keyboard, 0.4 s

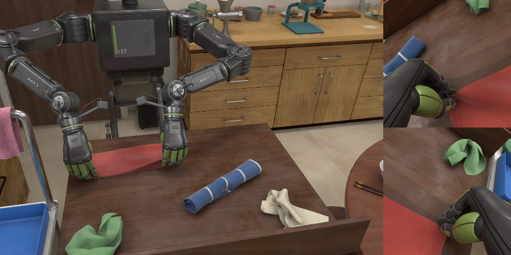R -290 684 799, 15 99 7, 26 3 -97, 0, tips 14 43 124, 22 50 126, 4 50 125, -13 49 122, -28 51 110. L -73 686 858, -17 98 -1, -24 -3 97, 0, tips 16 -38 125, 22 -52 126, 4 -47 125, -13 -48 122, -28 -50 110. Base. Camera 1496, 1 54 84, 100 -1 0

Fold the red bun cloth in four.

R> z35 thumb -1 -23 1 index 0 24 0 middle 0 19 0 ring 1 15 -1 little 0 19 -1 L> z36 thumb 0 23 2 index 1 -23 0 middle 1 -23 0 ring 0 -16 -1 little 1 -19 -1
